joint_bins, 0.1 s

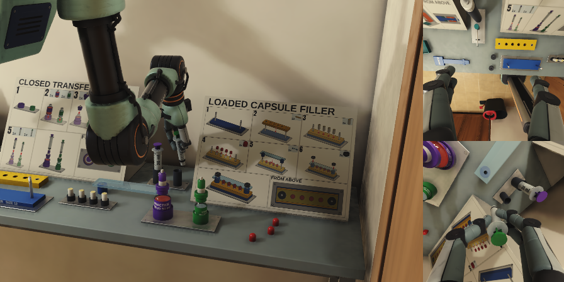R joints 1 5 108 3 -90 -43, 493 -268 154, 33 -4 -94, 69 70 21, 4, tips 0 -10 144, 12 11 146, -12 11 146. L joints -35 138 121 -67 36 -55, 411 362 315, 0 0 -100, 0 -100 0, 126, tips 0 75 145, 12 -74 147, -12 -74 147. Torso joints 932. Base. Camera -669 -622 604, 92 21 -34, 23 -97 2

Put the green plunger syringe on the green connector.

123 134 135 135 128 106 0 128 128 128 128 128 128 128 128 128 128 128 128 128 128 128 255 128 128 128 128 128 128 128 128 128 128 128 128 128
